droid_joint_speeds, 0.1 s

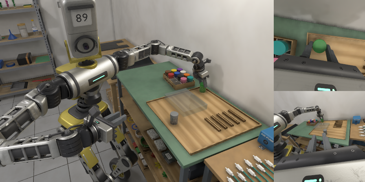R joints 70 76 -66 117 -20 53 -74, 370 -134 268, 0 98 -17, 100 0 0, 21. L joints 78 88 -84 83 -106 71 54, 405 624 65, 20 28 -94, 83 -56 0, 43. Torso joints 343. Base. Camera 777 -518 705, -55 66 -51, 79 62 -5

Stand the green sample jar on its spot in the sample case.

[0.00, -0.01, 0.00, 0.00, -0.01, 0.00, 0.01, 0.81, 0.23, 0.02, 0.29, 0.01, -0.01, 0.49, -0.15, 0.66, 0.000, 0.000, 0.000, 0.00]
